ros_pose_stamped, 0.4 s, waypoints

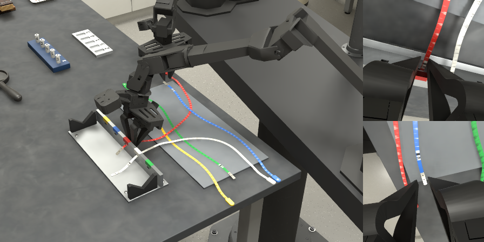R 345 -119 34, 0 -1 -100, 98 20 -1, 16. L 529 125 29, 24 5 -97, -20 98 0, 11. Camera 842 1137 859, -32 -74 -59, -92 39 1
right_pose: {position: {x: 0.3450, y: -0.1188, z: 0.0336}, orientation: {x: 0.633, y: 0.774, z: -0.004, w: 0.000}}
right_gripper: {position: 0.0163}
left_pose: {position: {x: 0.5287, y: 0.1254, z: 0.0285}, orientation: {x: -0.100, y: 0.987, z: 0.010, w: 0.124}}
left_gripper: {position: 0.0108}

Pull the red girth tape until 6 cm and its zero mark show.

right_pose: {position: {x: 0.3450, y: -0.1189, z: 0.0336}, orientation: {x: 0.633, y: 0.774, z: -0.003, w: 0.000}}
left_pose: {position: {x: 0.5289, y: 0.1254, z: 0.0291}, orientation: {x: -0.100, y: 0.987, z: 0.011, w: 0.123}}
left_gripper: {position: 0.0240}
